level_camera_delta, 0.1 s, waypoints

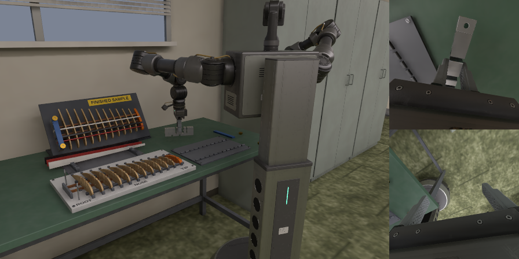R 583 354 1812, 0 100 0, 92 0 39, 110. L -87 477 1559, 0 100 0, -19 0 98, 24. Base. Camera 1383, 0 29 96, 100 0 0

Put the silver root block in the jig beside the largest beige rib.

R500499500501500500500 L437491410499520500476 B500500499
